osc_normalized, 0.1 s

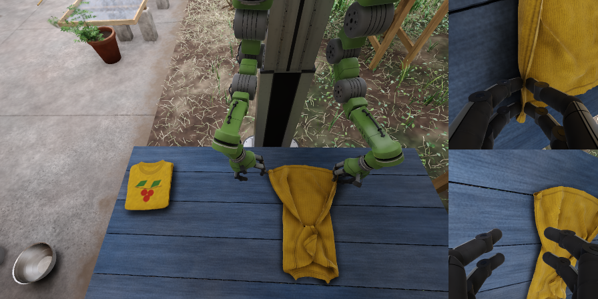R 485 -185 949, -6 37 -93, -16 91 37, 53, tips 18 -34 147, 18 34 147, -18 34 147, -18 -34 146. L 443 190 836, -11 -30 -95, -31 -89 32, 0, tips 19 9 148, 18 -7 149, -18 -8 148, -18 7 148. Base. Camera 905 -229 1750, -55 -8 -83, -5 100 -6

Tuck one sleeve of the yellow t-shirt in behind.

[0.000, 0.000, 0.000, 0.000, 0.000, 0.000, 0.16, 0.000, 0.000, 0.000, 0.000, 0.000, 0.000, 0.000, 0.000, 0.000, 0.000, 0.000, 0.000, -0.012, -0.016, 0.028, 0.043, -0.016, 0.020, 1.00, 0.000, 0.000, 0.000, 0.000, 0.000, 0.000, 0.000, 0.000, 0.000, 0.000, 0.000, 0.000, 0.000, 0.000, 0.000]
